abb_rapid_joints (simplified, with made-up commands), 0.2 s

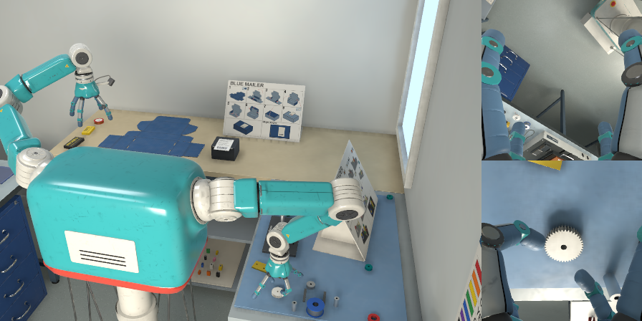R joints 44 87 -102 129 -135 45 26, 200 -405 33, -1 1 -100, -72 -70 0, 43, tips 0 -29 111, 96 0 109, 0 28 110, -92 0 112. L joints 91 73 -55 100 -69 112 -37, 416 308 486, 0 0 -100, 0 -100 0, 126, tips 0 73 123, 73 0 123, 0 -73 123, -73 0 123. Torso joints 602. Base. Camera -959 -560 1175, 85 20 -49, 23 -97 0
T_ROB_R: MoveAbsJ [43.7,87.4,-101.6,129.3,-135.0,45.3,26.1], v10, fine, tool0;
T_ROB_R: g_MoveTo 43.3;
T_ROB_R: Set_thumb [0.0,-28.9,111.4];
T_ROB_R: Set_index [95.7,0.0,109.0];
T_ROB_R: Set_middle [0.0,27.8,110.2];
T_ROB_R: Set_ring [-91.7,0.0,112.5];
T_ROB_L: MoveAbsJ [91.4,72.6,-54.8,99.8,-69.3,112.2,-36.6], v10, fine, tool0;
T_ROB_L: g_MoveTo 126.1;
T_ROB_L: Set_thumb [0.0,72.7,123.1];
T_ROB_L: Set_index [72.8,0.0,123.1];
T_ROB_L: Set_middle [0.0,-72.8,123.1];
T_ROB_L: Set_ring [-72.8,0.0,123.1];
Set_torso [601.7];
Set_base [0.0,0.0,0.0];

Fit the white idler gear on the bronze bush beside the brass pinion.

T_ROB_R: MoveAbsJ [42.1,85.3,-101.4,126.6,-136.3,44.2,26.6], v80, fine, tool0;
T_ROB_R: g_MoveTo 43.2;
T_ROB_R: Set_thumb [0.0,-29.9,111.4];
T_ROB_R: Set_index [96.7,0.0,108.0];
T_ROB_R: Set_middle [0.0,29.8,111.2];
T_ROB_R: Set_ring [-94.8,0.0,110.3];
